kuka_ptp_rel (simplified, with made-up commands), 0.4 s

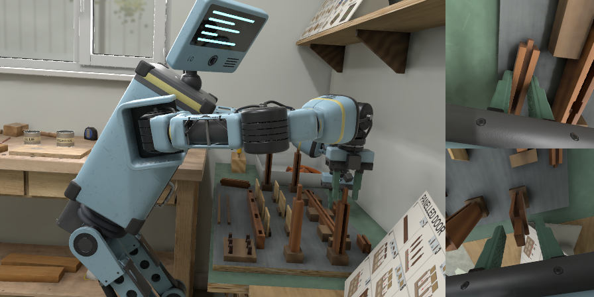R joints 130 45 -95 89 98 -94 -47, 562 -278 206, 0 0 -100, 100 1 0, 41. L joints 115 10 -102 46 -84 78 -60, 661 129 42, 0 0 -100, -99 10 0, 22. Torso joints 387. Base. Camera 226 -1318 504, 1 98 -18, 100 0 6

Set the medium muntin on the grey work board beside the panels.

R: PTP_REL {A1 0.03, A2 0.03, A3 0.01, A4 0.08, A5 0.00, A6 -0.01, A7 0.05}
L: PTP_REL {A1 0.56, A2 0.37, A3 0.11, A4 0.78, A5 0.11, A6 0.42, A7 0.35}
L: GRIP(0.0)
